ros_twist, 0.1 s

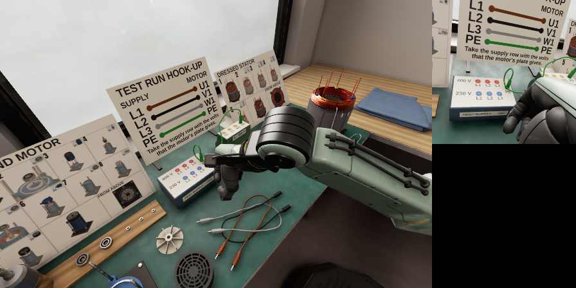R 510 244 959, 7 29 -95, 86 -50 -9, 8, tips 22 37 129, 24 76 130, 8 52 89, -13 49 80. Camera 272 431 1362, 60 -47 -65, -66 -75 -7

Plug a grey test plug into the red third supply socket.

twist: {linear: {x: 0.000, y: 0.002, z: -0.033}, angular: {x: 0.00, y: 0.00, z: 0.00}}
gripper: {position: 0.008}
thumb: {thumb_x: 0.000, thumb_y: 0.000, thumb_z: 0.000}
index: {index_x: 0.000, index_y: 0.000, index_z: 0.000}
middle: {middle_x: 0.000, middle_y: 0.000, middle_z: 0.000}
ring: {ring_x: 0.000, ring_y: 0.000, ring_z: 0.000}
